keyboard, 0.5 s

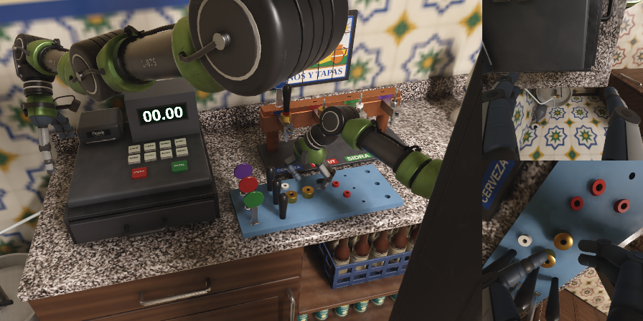R 161 718 835, 2 100 -1, 88 -2 -47, 42, tips 0 -30 129, 12 29 131, -12 29 131. L -478 537 785, 0 100 0, 9 0 -100, 126, tips 0 75 145, 12 -74 147, -12 -74 147. Base. Camera 1687, -2 60 80, 100 4 0

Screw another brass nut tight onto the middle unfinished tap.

R> f32 w1 x1
